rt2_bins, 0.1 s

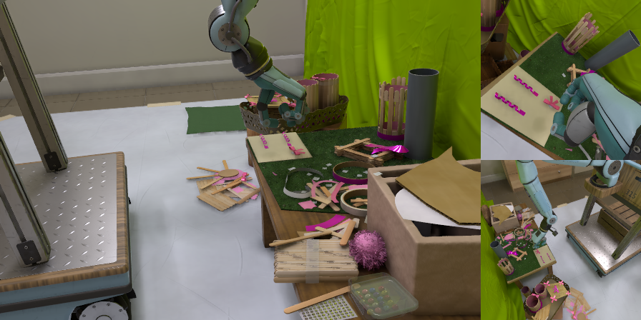R 708 -89 57, -5 0 -100, 100 3 -5, 7, tips 18 31 106, 18 63 108, 7 43 74, -10 40 66, -21 39 59. Camera 429 -1150 458, 16 91 -39, 98 -20 -5

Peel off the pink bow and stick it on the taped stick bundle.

0 130 129 126 128 128 128 236 128 128 128 128 128 128 128 128 128 128 128 128 128 128 128
